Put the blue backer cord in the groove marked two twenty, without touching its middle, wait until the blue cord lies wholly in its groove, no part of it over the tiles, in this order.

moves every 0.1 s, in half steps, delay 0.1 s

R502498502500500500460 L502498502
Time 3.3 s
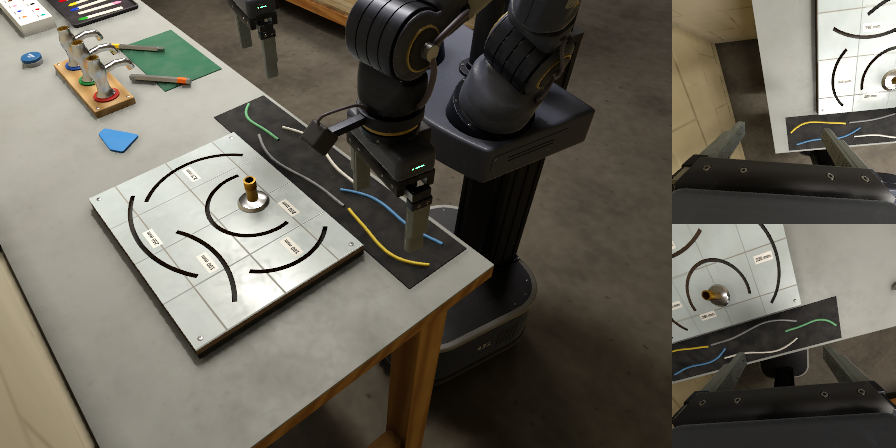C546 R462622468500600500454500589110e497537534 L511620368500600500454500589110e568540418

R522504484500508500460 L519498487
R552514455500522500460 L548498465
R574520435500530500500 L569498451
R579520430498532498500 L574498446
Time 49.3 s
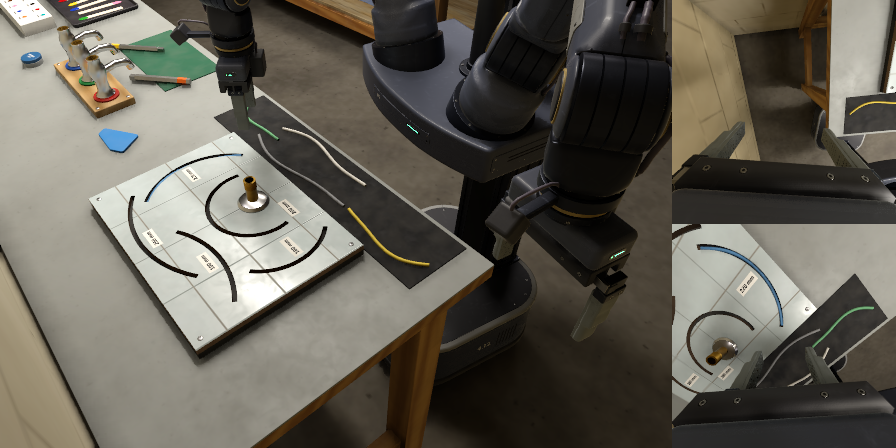C546 R455642455500600500504500600060e494545512 L550619338500600500454500589110e574544411

hold
hold
hold
hold
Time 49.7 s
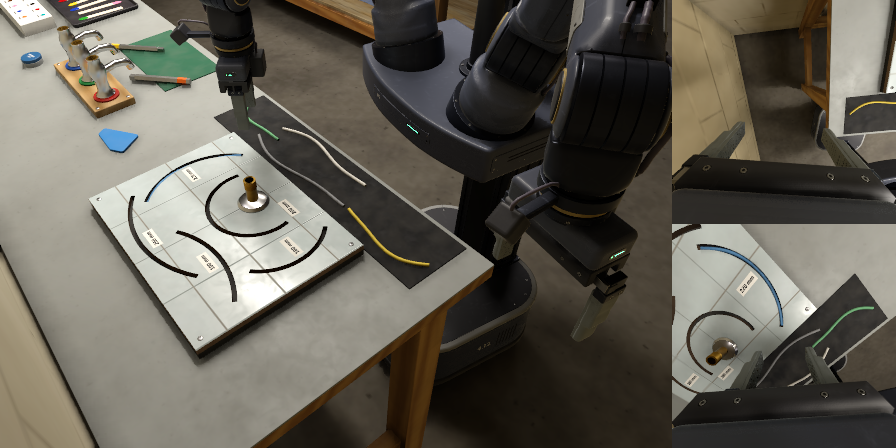C546 R455642455500600500504500600060e494545512 L550619338500600500454500589110e574544411

hold
hold
hold
hold
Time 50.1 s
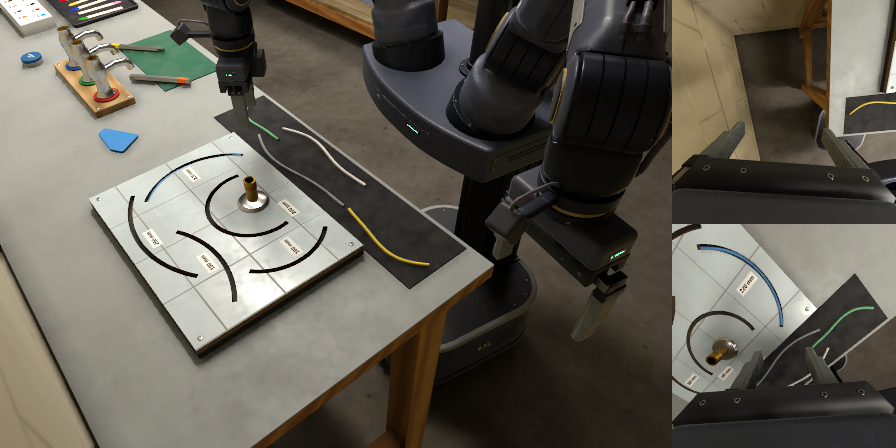C546 R455642455500600500504500600060e494545512 L550619338500600500454500589110e574544411

done
